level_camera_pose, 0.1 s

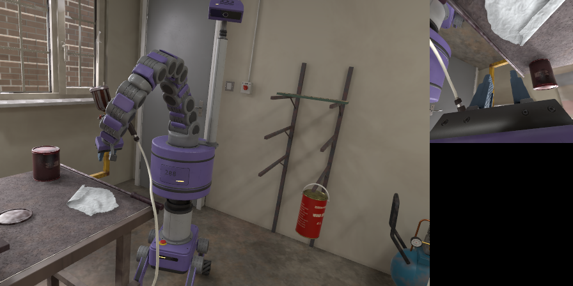R -420 394 1135, -34 76 56, -79 9 -61, 36. Base. Camera 1351, 3 24 97, 99 -11 0
R395599534466576556421509439036 B500500500

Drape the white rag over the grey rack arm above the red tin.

R397603525474587542422507438039
